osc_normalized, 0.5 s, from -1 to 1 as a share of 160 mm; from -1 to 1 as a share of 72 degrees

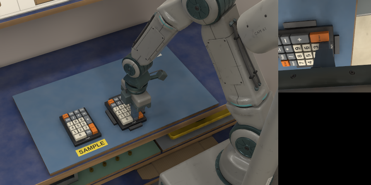R 417 146 54, 1 0 -100, -100 3 -1, 0. Camera -366 642 1104, 58 -38 -72, -52 -85 3

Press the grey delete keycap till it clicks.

[-0.002, -0.054, 0.279, 0.002, 0.000, -0.173, 0.27]
